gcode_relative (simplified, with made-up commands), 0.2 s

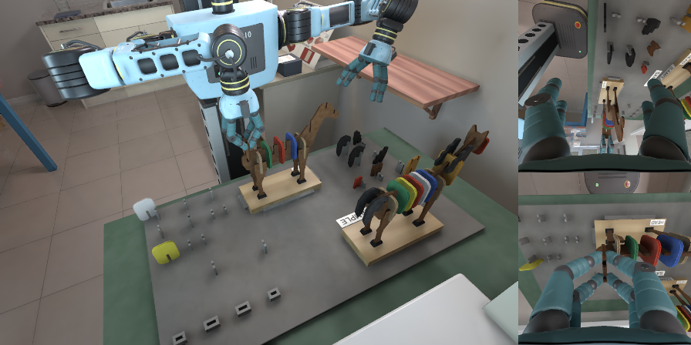R 410 -94 1033, 1 3 -100, 2 100 3, 0, tips 19 -8 130, 19 7 131, -19 8 131, -19 -7 131. L 340 304 1036, 6 -42 -91, 99 14 0, 112, tips 19 66 131, 19 -66 131, -19 -66 131, -19 66 131. Base. Camera 922 -252 1419, -69 25 -68, 40 91 -7

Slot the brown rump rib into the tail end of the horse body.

T1 G91 G1 X-0.4 Y-0.7 Z-5.0
T1 M100 (index) 0.0 -0.8 -1.6
